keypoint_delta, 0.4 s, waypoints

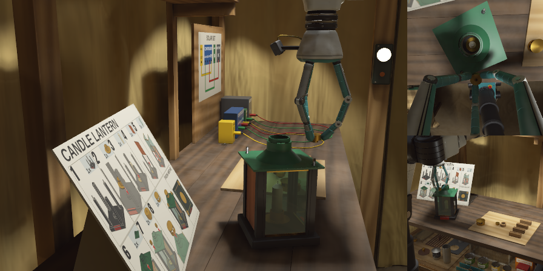R 223 182 826, 0 100 0, 73 0 69, 20, tips 0 -14 199, 15 9 199, -14 9 199. Camera 402, 0 22 98, 100 0 0

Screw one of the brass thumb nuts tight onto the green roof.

R493514465512500506484500491t500509497i487492495m511493496
